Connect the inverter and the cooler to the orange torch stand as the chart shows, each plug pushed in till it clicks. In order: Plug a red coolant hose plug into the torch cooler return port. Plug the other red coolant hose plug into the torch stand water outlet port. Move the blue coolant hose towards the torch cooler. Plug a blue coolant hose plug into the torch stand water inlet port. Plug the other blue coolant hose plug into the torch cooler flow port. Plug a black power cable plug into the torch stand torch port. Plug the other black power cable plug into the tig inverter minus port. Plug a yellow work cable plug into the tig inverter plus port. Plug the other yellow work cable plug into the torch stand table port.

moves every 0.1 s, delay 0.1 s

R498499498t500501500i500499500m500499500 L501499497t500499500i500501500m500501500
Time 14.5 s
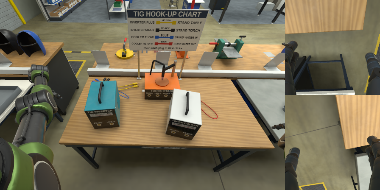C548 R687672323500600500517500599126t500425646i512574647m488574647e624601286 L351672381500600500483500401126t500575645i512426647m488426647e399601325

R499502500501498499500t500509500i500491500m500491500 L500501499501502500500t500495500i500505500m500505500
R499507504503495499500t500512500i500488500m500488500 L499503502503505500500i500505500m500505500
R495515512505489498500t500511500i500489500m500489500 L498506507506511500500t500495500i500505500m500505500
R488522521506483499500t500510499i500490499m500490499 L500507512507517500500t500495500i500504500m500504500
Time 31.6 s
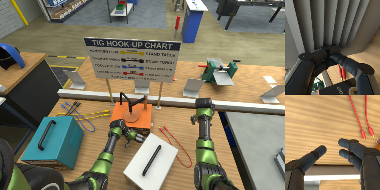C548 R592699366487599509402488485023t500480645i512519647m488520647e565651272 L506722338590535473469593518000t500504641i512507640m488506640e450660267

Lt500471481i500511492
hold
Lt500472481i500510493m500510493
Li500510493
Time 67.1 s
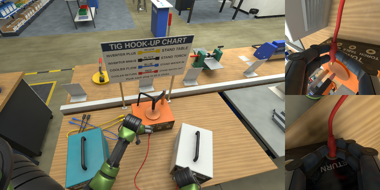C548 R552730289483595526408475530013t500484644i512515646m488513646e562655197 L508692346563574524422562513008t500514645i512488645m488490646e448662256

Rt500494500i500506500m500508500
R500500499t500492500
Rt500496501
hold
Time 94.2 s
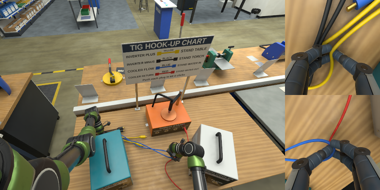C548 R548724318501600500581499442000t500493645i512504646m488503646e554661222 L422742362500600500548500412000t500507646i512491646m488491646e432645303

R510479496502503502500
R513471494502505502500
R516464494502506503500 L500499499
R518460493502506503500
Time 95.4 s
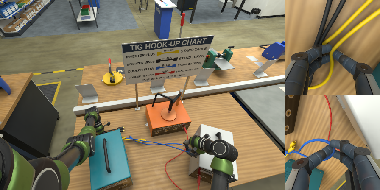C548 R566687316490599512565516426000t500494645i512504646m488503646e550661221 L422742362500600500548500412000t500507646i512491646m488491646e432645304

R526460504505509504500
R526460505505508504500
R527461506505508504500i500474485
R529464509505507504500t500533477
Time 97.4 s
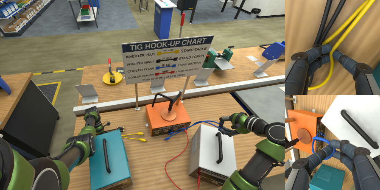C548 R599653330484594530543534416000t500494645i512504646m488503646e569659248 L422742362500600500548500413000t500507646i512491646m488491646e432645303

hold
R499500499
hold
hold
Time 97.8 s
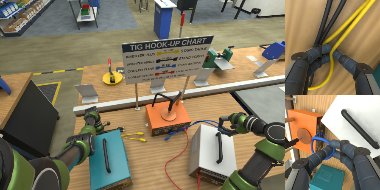C548 R598653330484594530543534416000t500494645i512504646m488503646e569660248 L422743362500600500548500413000t500507646i512491646m488491646e432644304

Lt500469479i500525487m500522488
Lt500488492i500508495m500506496
Lt500513499i500489500m500488500
Lt500521500i500482500m500481501
Lt500524501i500478502m500480502
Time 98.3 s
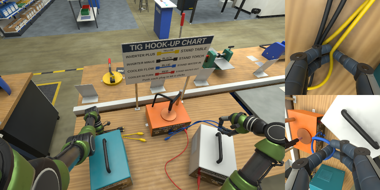C548 R599653330484594530543534416000t500494645i512504646m488503646e569660248 L422743362500600500548500413006t500511644i512489645m488487645e432644304

Lt500515501i500480501m500488501
Lt500505500i500485500m500496500
Li500490500
L500497499499500500500t500499500
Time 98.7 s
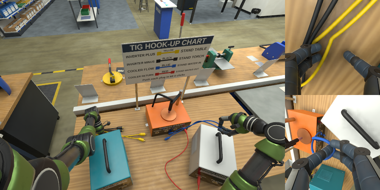C548 R599653330484594530543534416000t500494645i512504646m488503646e569660248 L422743362500600500549500413043t500530645i512468646m488472647e432644304

L500494499498500499500i500497500
L499489500497500498500i500499500
L499483501495500497500i500502501
L499479501494500497500i500506500
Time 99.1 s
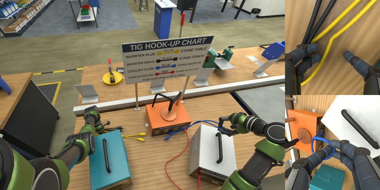C548 R599653330484594530543534416000t500494645i512504646m488503646e569660248 L422741362501600499548498413044t500529645i512465646m488472646e432644305

L499476502493500496500i500507500
L499478501493500496500
L500482500i500503500
L500488500497500498500
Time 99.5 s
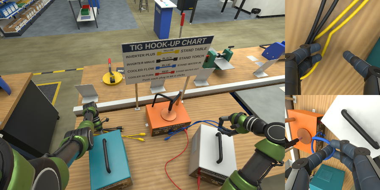C548 R599653330484594530543534416000t500494645i512504646m488503646e569660248 L421734363505599491548490413041t500529645i512471646m488472646e430640309

hold
L500497499
hold
hold
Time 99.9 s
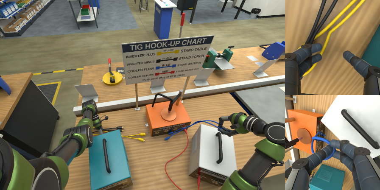C548 R599653330484594530543534416000t500494645i512504646m488503646e569660248 L421731363507599488548486413040t500529645i512472646m488472646e429639310

L500501498502501501500t500495500i500504500m500505500
L500504498506502502500
L500506498512504503500t500495500i500504500
L501504498519506503500t500495500i500504500m500505500
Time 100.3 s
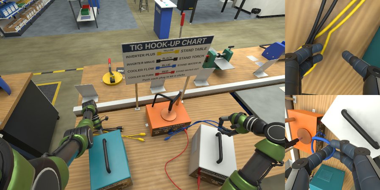C548 R599653330484594530543534416000t500494645i512504646m488503646e569660248 L421732363506600492547490412033t500525645i512475646m488476646e431643305

L501497500525509503500t500496500i500504500m500504500
L501487502529512504500t500499500i500500501m500500501
L502473507531516504500t500493498i500505499m500505499
L505461511531520503500t500499500i500502500m500502500
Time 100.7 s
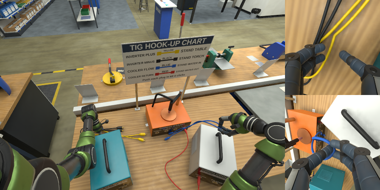C548 R599653330484594530543534416000t500494645i512504646m488503646e569660248 L421731365503598520537518409026t500522645i512478647m488479647e436655285

L509451515528524503500t500495499i500505499m500505499
L512446515525527503500t500502501i500500501m500499500
L515446512521530504500
L516449506518532505500
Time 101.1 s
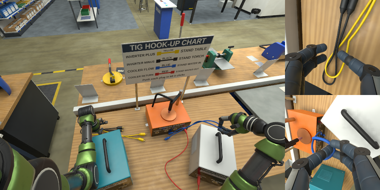C548 R599653331484594530543534416000t500494645i512504646m488503646e569660249 L424717370508588547514546412019t500518645i512481646m488482646e439659276

L516455497515534507500
L516458490514534508500
L518461484512534510500
L520462480510534512500
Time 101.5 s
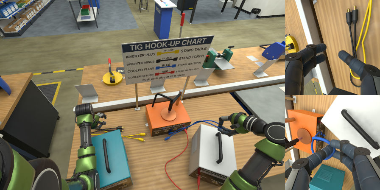C548 R599653331484594530543534416000t500494645i512504646m488503646e569660248 L430700370523579557477562425023t500520645i512480647m488480646e441660269

L523463478508534514500
L525464476507533517500
L528465476507532519500
L530467475507530521500
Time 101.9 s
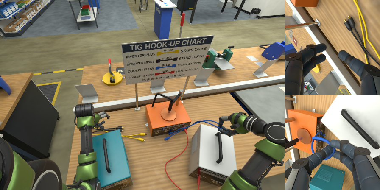C548 R599653331484594530543534416000t500494645i512504646m488503646e569660248 L439686363533578553437560452023t500520645i512480647m488480646e444662260

L533469474507529523500
L534471472507528524500
L534473471507527525500
L533474470508527525500
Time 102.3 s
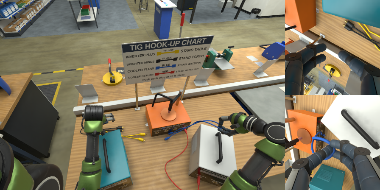C548 R599653331484594530543534416000t500494645i512504646m488503646e569660248 L450675354529582549411541483023t500520645i512480647m488480646e446662252

L531477471508525524500
L527479474508523521500
L520484479506517516500
L514489485504512511500
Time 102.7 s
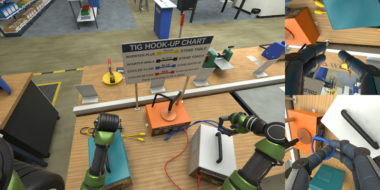C548 R598653331484594530543534416000t500494645i512504646m488503646e569660249 L460667344519585549402515513023t500520645i512480647m488480646e443662244

hold
L503498496501503502500
hold
hold
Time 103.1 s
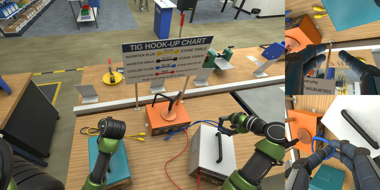C548 R599653331484594530543534416000t500494645i512504646m488503646e569660249 L463666342517585550403507521023t500520645i512480647m488480646e442662242

L499499499
hold
R499499500
R498499503 B498500498
